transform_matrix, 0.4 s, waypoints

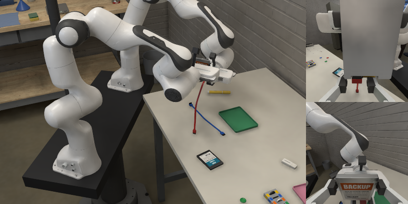R 539 -43 328, 25 97 0, 97 -25 0, 69. L 560 -21 232, -25 -97 -1, -97 25 1, 36. Camera 733 -1480 1118, -23 79 -56, 97 25 -5
right matrix: 0.000 0.969 0.248 0.539 0.000 -0.248 0.969 -0.043 1.000 0.000 0.000 0.328; gripper: 0.069
left matrix: 0.009 -0.967 -0.254 0.560 -0.009 0.253 -0.967 -0.021 1.000 0.011 -0.006 0.232; gripper: 0.036

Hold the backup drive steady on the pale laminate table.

right matrix: 0.001 0.969 0.248 0.541 0.020 -0.247 0.969 -0.045 1.000 0.004 -0.019 0.327; gripper: 0.059
left matrix: 0.009 -0.967 -0.253 0.574 -0.009 0.253 -0.967 0.030 1.000 0.011 -0.007 0.232
